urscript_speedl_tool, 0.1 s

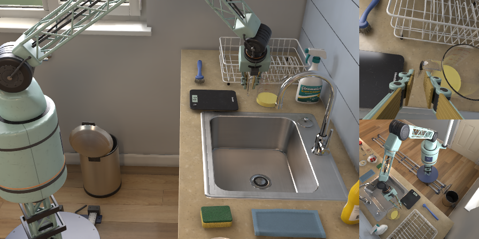R 333 931 1610, 8 86 50, 100 -6 -6, 24. Base. Camera 1954, 1 58 82, 100 -2 0

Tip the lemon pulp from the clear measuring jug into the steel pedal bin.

speedl(in_tool([-0.001, -0.002, 0.085, 0.00, 0.00, 0.00]), a=5)
rq_move(220)
set_base([0.000, 0.000, 0.00])
